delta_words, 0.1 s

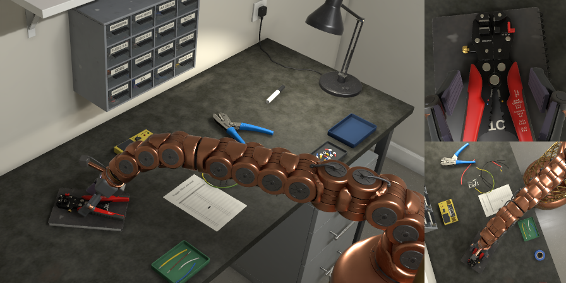R -267 1288 1354, -60 80 6, 10 0 100, 80. Camera 1318, 5 61 79, 100 -8 0

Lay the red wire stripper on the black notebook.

R right 0 tipaway 0 open 5
